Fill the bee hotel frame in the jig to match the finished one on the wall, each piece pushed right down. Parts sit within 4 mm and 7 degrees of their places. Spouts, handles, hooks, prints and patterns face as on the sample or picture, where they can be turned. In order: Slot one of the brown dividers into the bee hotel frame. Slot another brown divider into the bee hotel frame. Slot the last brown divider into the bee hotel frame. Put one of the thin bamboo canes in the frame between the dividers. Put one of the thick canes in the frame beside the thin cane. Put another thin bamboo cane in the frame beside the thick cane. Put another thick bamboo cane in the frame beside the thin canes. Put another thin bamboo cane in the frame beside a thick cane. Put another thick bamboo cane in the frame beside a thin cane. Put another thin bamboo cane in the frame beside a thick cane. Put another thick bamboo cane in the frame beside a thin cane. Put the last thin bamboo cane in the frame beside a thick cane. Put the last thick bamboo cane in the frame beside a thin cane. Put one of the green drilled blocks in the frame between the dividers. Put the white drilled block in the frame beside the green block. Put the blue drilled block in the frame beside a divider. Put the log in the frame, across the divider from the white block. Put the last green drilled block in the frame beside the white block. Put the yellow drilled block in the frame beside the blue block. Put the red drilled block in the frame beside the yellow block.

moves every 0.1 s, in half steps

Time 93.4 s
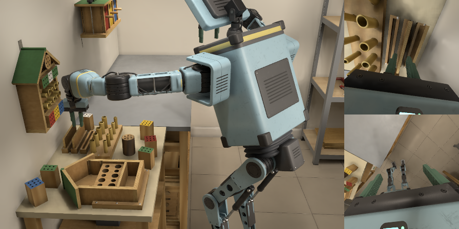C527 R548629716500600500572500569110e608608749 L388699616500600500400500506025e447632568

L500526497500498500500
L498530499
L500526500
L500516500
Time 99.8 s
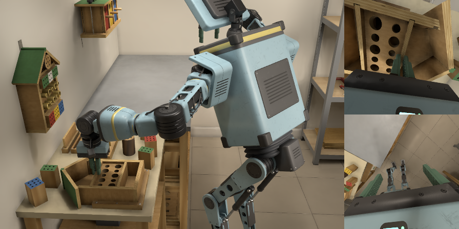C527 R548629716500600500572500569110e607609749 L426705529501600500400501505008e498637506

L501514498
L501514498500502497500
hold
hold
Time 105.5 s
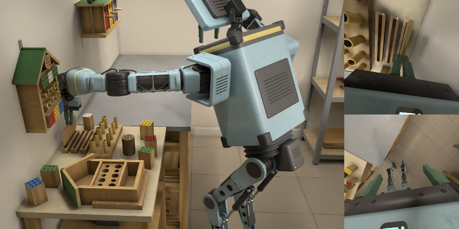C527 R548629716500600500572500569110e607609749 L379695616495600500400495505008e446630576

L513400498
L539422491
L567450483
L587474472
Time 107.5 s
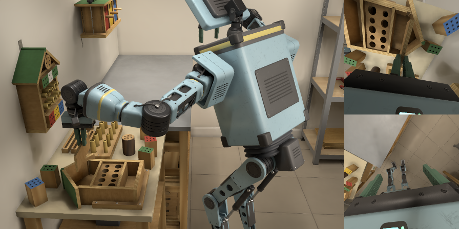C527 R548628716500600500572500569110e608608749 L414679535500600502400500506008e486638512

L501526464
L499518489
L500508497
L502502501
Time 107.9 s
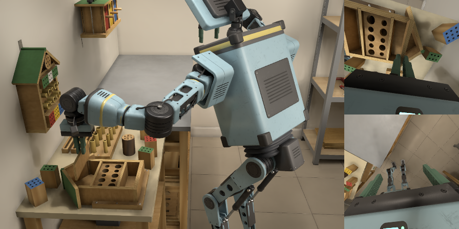C527 R548629716500600500572500569110e608608749 L414683531500600502400500506008e488639511

L502502501
hold
hold
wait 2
L498504499498500499500
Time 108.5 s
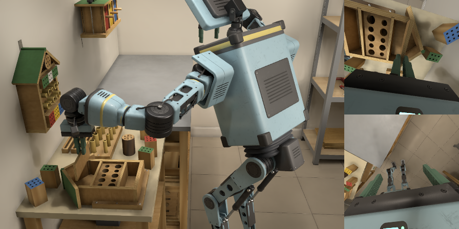C527 R548629716500600500572500569110e608608749 L414683531500600502400500505008e488639511

L500508497497500497500
L500514497497500497500
L498518499
L498522499
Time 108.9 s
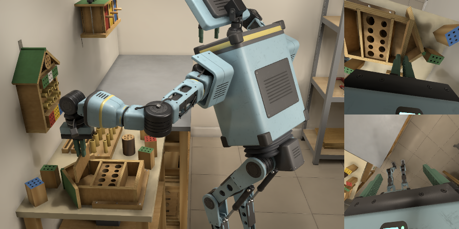C527 R548629716500600500572500569110e608608749 L414686530501600500400501505008e487638511

L500522500
L500520500e499510502
L500516500e499510502
L500510500e500502500
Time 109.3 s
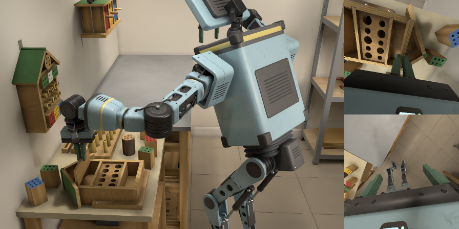C527 R548629716500600500572500569110e608608749 L414690530501600500400501505008e487639511

hold
hold
hold
L501516498
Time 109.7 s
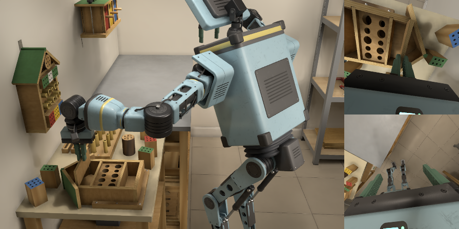C527 R548629716500600500572500569110e608608749 L414690530501600500400501505008e487639511

L501530498
L501550498
L500564500
L500564500e497510503
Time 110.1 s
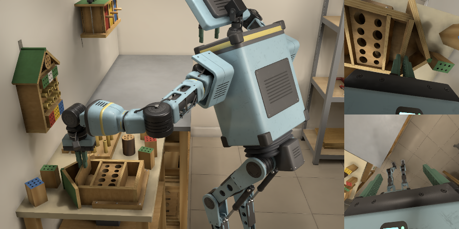C527 R548629716500600500572500569110e608608749 L414700530501600500400501505008e488639511

L501556498e495510503
L501542498e499506502
L501530498e499506502
L501518498e496502502
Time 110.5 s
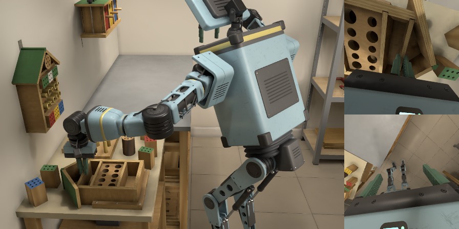C527 R548628716500600500572500569110e608608749 L414706530501600500400501505008e487641512

hold
hold
hold
L501506498
L501502498498500499510
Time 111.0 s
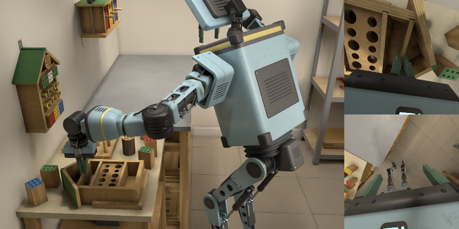C527 R548629716500600500572500569110e608609749 L414706530501600500400501505008e487641512

L501500498498500499507
hold
hold
L499496502
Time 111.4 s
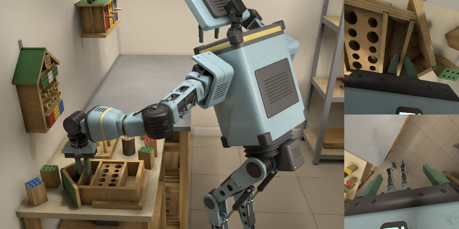C527 R548628716500600500572500569110e608608749 L414706530502600500400502505016e487640512

L499486502
L500470503
L506448518
L509434539e500498500
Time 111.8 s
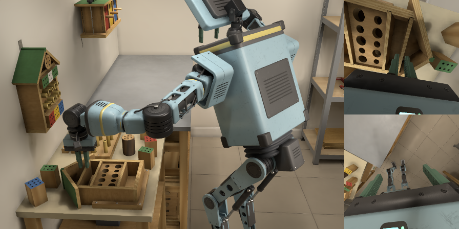C527 R548628716500600500572500569110e608608749 L415697533501600500400501505015e488639511

L515450571e495498503
L520474596502500501518e484500510
L523490609
L523496612
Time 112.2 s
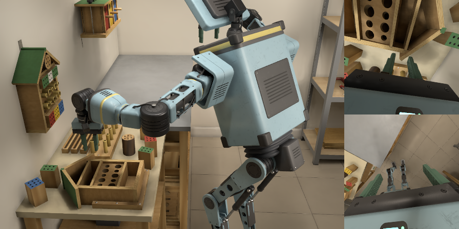C527 R548629716500600500572500569110e608609749 L418692551501600500400501505033e485639513

L524500610
L523500609502500501500
L524504607
L522510598
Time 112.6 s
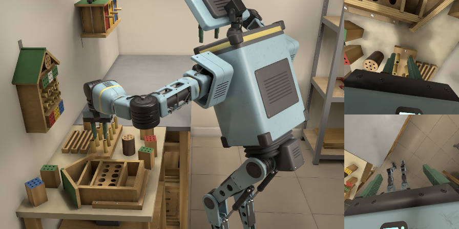C527 R548628716500600500572500569110e608608749 L424692577500600500400500505033e476635519

L514520567
L507524532
L504518511
hold
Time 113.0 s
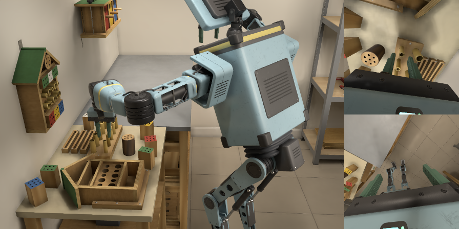C527 R547628716500600500572500569110e608608749 L425696584500600500400500505033e471633523

hold
hold
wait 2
L498508499
L498518499
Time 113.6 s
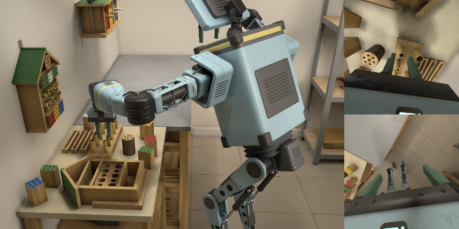C527 R548629716500600500572500569110e608608749 L425697584500600500400500505033e471633523

L498526499
L500528500
L501526498
L500518500
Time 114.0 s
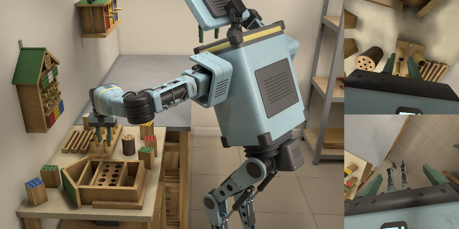C527 R548629716500600500572500569110e608608749 L425702584500600500400500505033e471633523

L500508500
hold
hold
L500500500499500502467
hold
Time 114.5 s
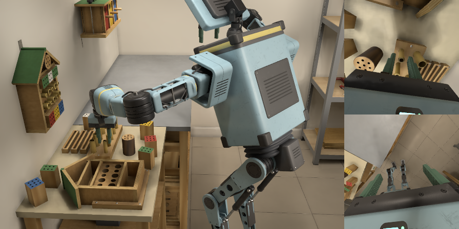C527 R548629716500600500572500569110e608608749 L425703583500600500400500505026e471633524

L500500500500500500500
hold
L500492500
L500480500e505506497
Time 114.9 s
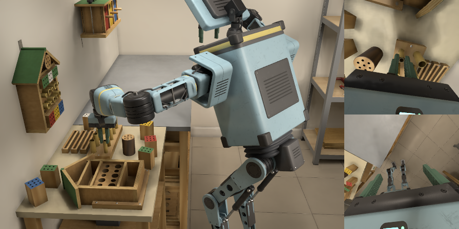C527 R548629716500600500572500569110e608608749 L425703583500600500400500505015e471633524

L500460500e507508495
L500434497
L501420483
L504418461
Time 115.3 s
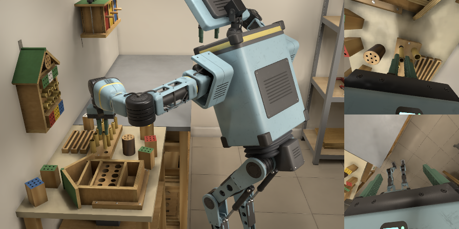C527 R548629716500600500572500569110e608609749 L425690582500600500400500505015e473634522

L507426440500498500500
L507442421e546526465
L508460407e547524467
L509472403500500497500e552506463
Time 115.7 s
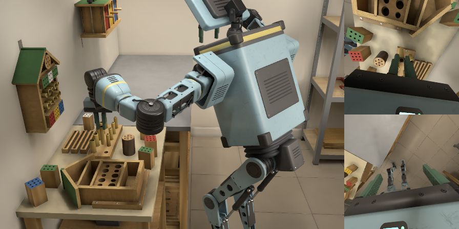C527 R548628716500600500572500569110e608609749 L427678569499600501400499505015e482639515

Re498498499 L509482400e557486462
Re501500498 L509490400500500500500e560472464
L508496399e560466467
L509496397500500500500e559464471
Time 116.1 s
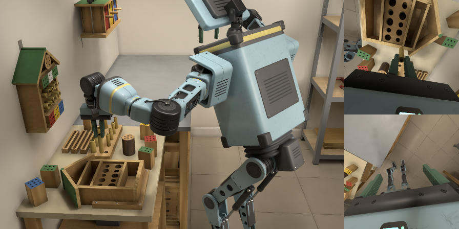C527 R548629716500600499572500569110e608609749 L429675544500600501400500505015e495634507

L509496397e551468478
L509502397
L509508403
L509518410
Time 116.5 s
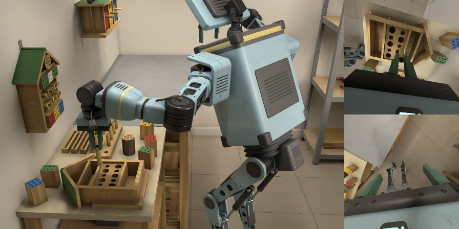C527 R548629716500600500572500569110e608608749 L431675522500600502400500505015e505629503

L506526431e521508494
L503528463500500500500
L500522487
L500512497
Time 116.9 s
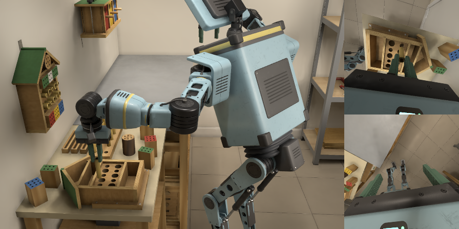C527 R548628716500600500572500569110e608608749 L432680513500600502400500505015e508630502

hold
hold
L500500500
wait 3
L500512500
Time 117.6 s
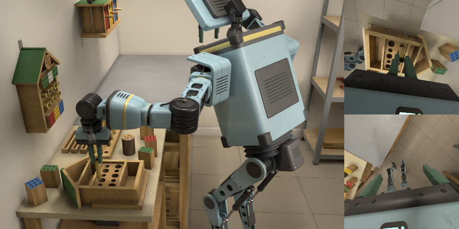C527 R548629716500600500572500569110e608608749 L432681513500600502400500505015e508631502

L501522498
L500530497499500502500
L498534496
L498530499499502502500e503512500
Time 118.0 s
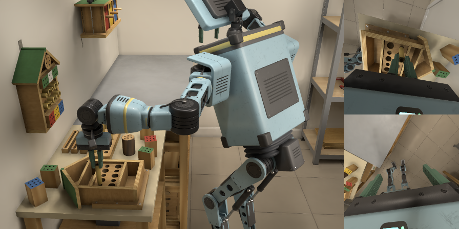C527 R548629716500600500572500569110e608608749 L432687512499600501400499505015e509631502

L500522500
L500512500
hold
hold
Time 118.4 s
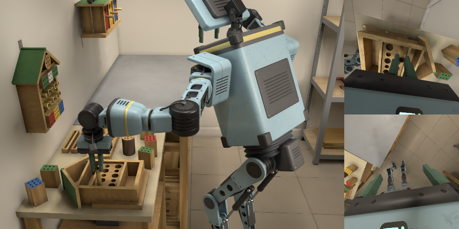C527 R548629716500600500572500569110e608608749 L432689512499600501400499506015e509633502

L500516500
L500532500
L500552500
L501564498e496518502
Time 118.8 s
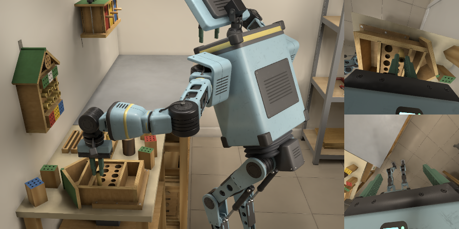C527 R548629716500600500572500569110e608608749 L432694512499600501400499506015e509633502

L501556498e499518502
L501538498e496510502
L501518498e500502500
L501510498e500502500
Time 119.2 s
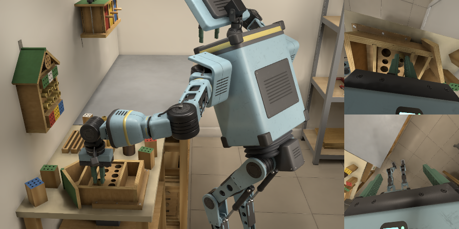C527 R548629716500600500572500569110e608608749 L432702512498600501400498506015e508636502

hold
hold
L501506498
L500502500500500500510
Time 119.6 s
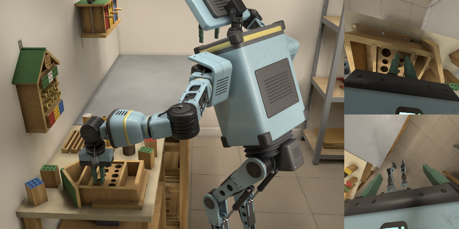C527 R548629716500600500572500569110e608608749 L432702512499600501400499506015e508636502

L500500500500500500507
hold
hold
L500498500
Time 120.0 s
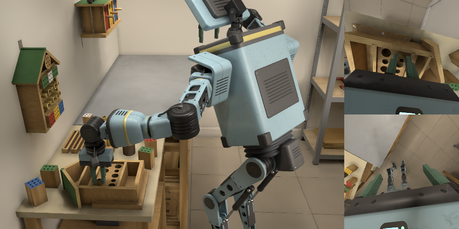C527 R548629716500600500572500569110e608608749 L432702512499600501400499506022e508636502

L500488500
L499474504
L495458525
L487452549500500500519e483490504
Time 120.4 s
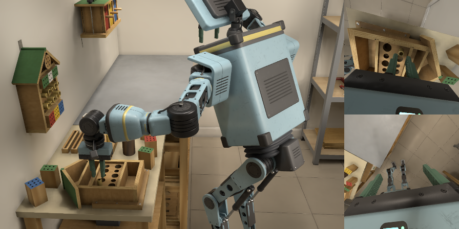C527 R548628716500600500572500569110e608608749 L431696516499600501400498506022e508634502

L479464574e468498510
L473482593e452500517
L471494602e442496522
L470498603e438498526
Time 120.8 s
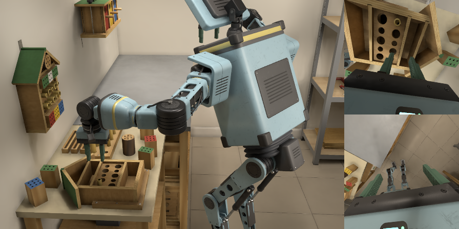C527 R548628716500600500572500569110e608608749 L425692536499600500400499506041e499633505

L471498602e433500532
L472500600
L471496604500498500500
L473498603
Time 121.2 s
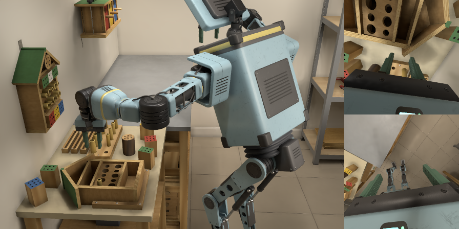C527 R548628716500600500572500569110e608608749 L419691557499600500400499505041e484632513

L471500602
L471502602
L472506597
L477512585501500498500
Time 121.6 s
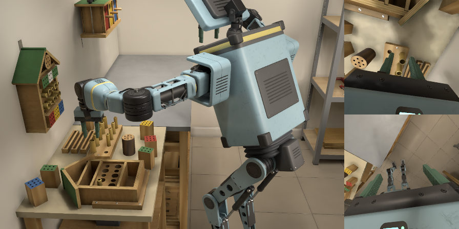C527 R548629716500600500572500569110e608608749 L413692576500600500400500505041e470631524

L485520558
L492524528
L496516507
L500508500
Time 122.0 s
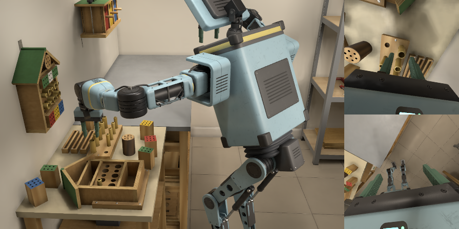C527 R548628716500600500572500569110e608608749 L411696584500600500400500505041e465631530

hold
hold
hold
L500508500
L500516500
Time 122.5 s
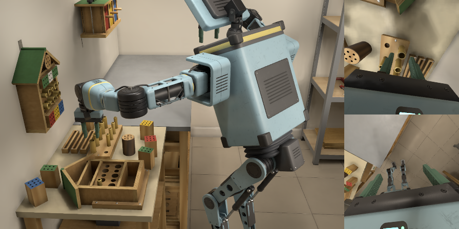C527 R548629716500600500572500569110e608608749 L411697584500600500400500505041e465631530

L498526499500502500500
L498530499
L500528500
L502518501
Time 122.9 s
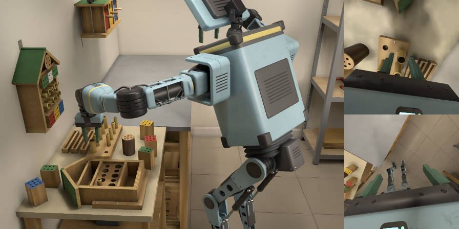C527 R548629716500600500572500569110e608608749 L411703584500600500400500505041e464632531

L500508500
L500504500
hold
L502500501500500500460
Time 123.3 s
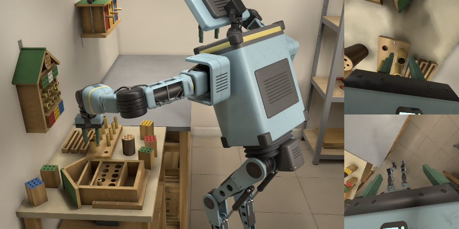C527 R548629716500600500572500569110e608608749 L411704584500600500400500505041e464632531

hold
hold
hold
L498498499
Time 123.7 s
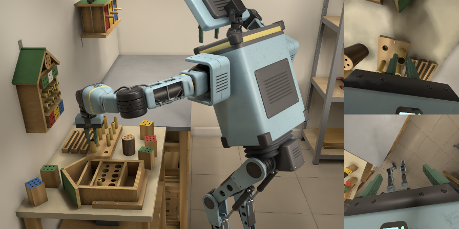C527 R548629716500600500572500569110e608608749 L411704584500600500400500505023e464632531

L498486499
L500468500
L501438498
L505416491
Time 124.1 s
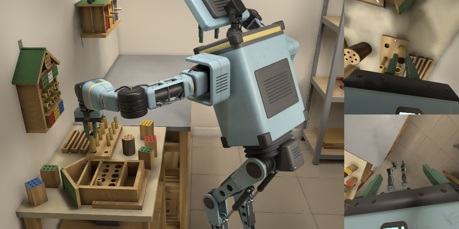C527 R547629716500600500572500569110e608608749 L411696584500600500400500506023e465631530

L513410469
Re499500502 L523416446e537502460
L532436422e548508447
L538454409e561512444
